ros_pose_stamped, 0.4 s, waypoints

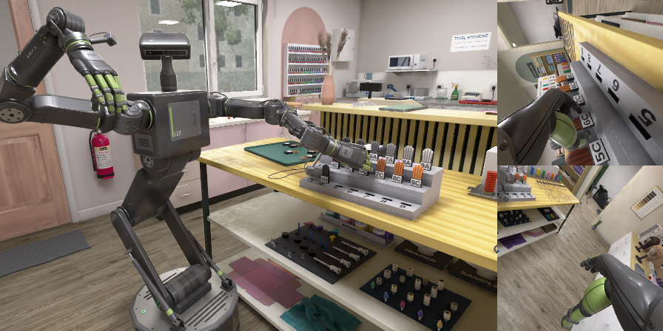R 290 -424 351, 0 0 -100, 100 0 0, 96, tips 15 -12 123, 21 106 124, 4 106 125, -13 107 122, -28 104 102. L 729 229 97, 18 83 -53, -98 21 1, 23, tips 15 -21 124, 15 -74 125, 7 -44 72, -10 -41 62, -22 -39 56. Base. Camera 1020 -844 421, -57 77 -28, 81 59 -2
right_pose: {position: {x: 0.2898, y: -0.4240, z: 0.3507}, orientation: {x: -0.707, y: -0.707, z: 0.000, w: 0.001}}
right_gripper: {position: 0.0960}
right_thumb: {thumb_x: 0.0149, thumb_y: -0.0120, thumb_z: 0.1231}
right_index: {index_x: 0.0211, index_y: 0.1056, index_z: 0.1242}
right_middle: {middle_x: 0.0039, middle_y: 0.1063, middle_z: 0.1253}
right_ring: {ring_x: -0.0125, ring_y: 0.1067, ring_z: 0.1216}
right_little: {little_x: -0.0282, little_y: 0.1044, little_z: 0.1022}
left_pose: {position: {x: 0.7287, y: 0.2290, z: 0.0968}, orientation: {x: -0.548, y: 0.680, z: 0.308, w: 0.377}}
left_gripper: {position: 0.0230}
left_thumb: {thumb_x: 0.0154, thumb_y: -0.0206, thumb_z: 0.1242}
left_index: {index_x: 0.0149, index_y: -0.0735, index_z: 0.1253}
left_middle: {middle_x: 0.0067, middle_y: -0.0436, middle_z: 0.0721}
left_ring: {ring_x: -0.0100, ring_y: -0.0414, ring_z: 0.0616}
left_little: {little_x: -0.0216, little_y: -0.0391, little_z: 0.0561}
base: {forward: 0.0000, left: 0.0000, turn_left: 0.000}

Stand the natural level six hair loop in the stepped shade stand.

right_pose: {position: {x: 0.2894, y: -0.4242, z: 0.3508}, orientation: {x: -0.707, y: -0.707, z: 0.000, w: 0.001}}
left_pose: {position: {x: 0.6729, y: 0.2302, z: 0.1425}, orientation: {x: -0.562, y: 0.681, z: 0.318, w: 0.346}}
left_thumb: {thumb_x: 0.0155, thumb_y: -0.0207, thumb_z: 0.1242}
left_middle: {middle_x: 0.0067, middle_y: -0.0436, middle_z: 0.0738}
left_ring: {ring_x: -0.0100, ring_y: -0.0413, ring_z: 0.0645}
left_little: {little_x: -0.0210, little_y: -0.0392, little_z: 0.0591}
base: {forward: 0.0001, left: -0.0001, turn_left: 0.000}
